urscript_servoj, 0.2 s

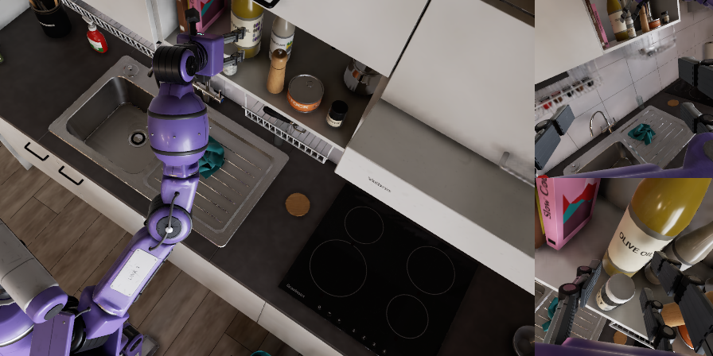R joints 128 42 -46 43 -118 86 5, 739 -108 767, 83 9 -55, 25 -94 22, 61. L joints 6 78 85 135 -66 71 20, 275 269 654, 84 -54 -7, -55 -83 -9, 128. Torso joints 538. Camera 117 -558 1650, 39 17 -91, 55 -83 8
servoj([2.2306, 0.7263, -0.8087, 0.7555, -2.0600, 1.4988, 0.0908]) # right
rq_move(134) # right
servoj([0.1015, 1.3619, 1.4877, 2.3590, -1.1522, 1.2329, 0.3514]) # left
rq_move(0) # left
set_torso([0.538])

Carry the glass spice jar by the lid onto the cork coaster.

servoj([2.2006, 0.7468, -0.8005, 0.8112, -2.0503, 1.5016, 0.1144]) # right
